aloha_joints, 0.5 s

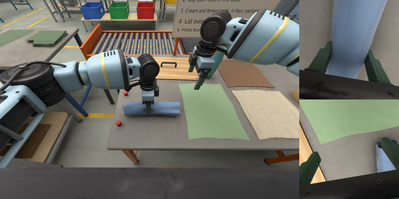R joints 122 35 -89 85 93 -93 -39, 577 -205 141, -1 -1 -100, -100 1 1, 110. L joints 112 12 -93 85 92 -87 -17, 485 5 41, -15 -1 -99, 99 0 -15, 55. Torso joints 383. Base. Head 0 53. Camera 197 0 478, 60 0 -80, 0 -100 0
[1.956, 0.210, -1.615, 1.480, 1.607, -1.523, -0.301, 0.50, 2.134, 0.613, -1.561, 1.481, 1.619, -1.628, -0.689, 1.00, 0.383, 0.000, 0.000, 0.000, 0.001, 0.925]

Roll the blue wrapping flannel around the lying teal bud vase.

[1.910, 0.140, -1.579, 1.249, 1.755, -1.645, -0.453, 0.45, 2.134, 0.613, -1.561, 1.481, 1.619, -1.628, -0.689, 1.00, 0.384, 0.000, 0.000, 0.000, 0.001, 0.925]
